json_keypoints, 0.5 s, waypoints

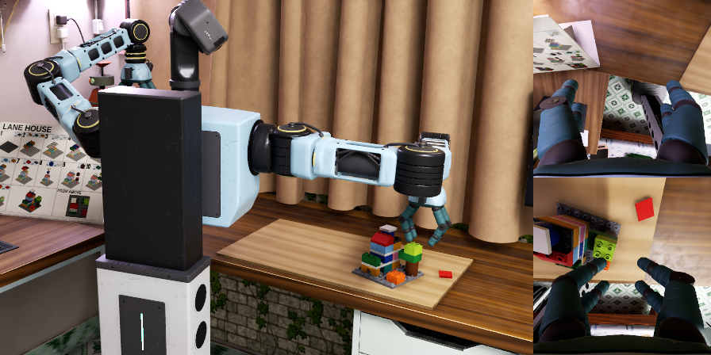R 312 -498 878, -10 3 -99, -17 -98 -1, 39, tips 19 -28 131, 19 28 131, -19 27 131, -19 -27 131. L 452 349 1106, 0 0 -100, 0 -100 0, 112, tips 19 66 131, 19 -66 131, -19 -66 131, -19 66 131. Base. Camera -1283 -651 1453, 91 32 -27, 33 -94 1
{"right": {"points": [323.6, -501.7, 996.9, 317.2, -469.1, 877.8, 306.9, -527.5, 877.2], "thumb": [18.7, -27.7, 131.1], "index": [18.6, 27.8, 131.0], "middle": [-18.6, 26.8, 130.6], "ring": [-18.6, -27.0, 131.1]}, "left": {"points": [452.5, 349.1, 1226.1, 452.3, 283.2, 1106.1, 452.3, 414.9, 1106.0], "thumb": [18.6, 66.1, 131.1], "index": [18.6, -66.1, 131.0], "middle": [-18.6, -66.1, 131.0], "ring": [-18.6, 66.1, 131.0]}, "base": [0.0, 0.0, 0.000]}

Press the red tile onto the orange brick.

{"right": {"points": [379.6, -555.8, 933.4, 352.9, -529.7, 815.6, 361.5, -588.2, 815.5], "thumb": [18.7, -28.1, 131.2], "index": [18.6, 27.4, 130.9], "middle": [-18.6, 27.2, 130.7], "ring": [-18.6, -27.5, 131.2]}, "left": {"points": [452.7, 349.0, 1225.9, 452.5, 283.0, 1106.0, 452.6, 414.7, 1105.9]}, "base": [-0.1, -0.1, 0.000]}
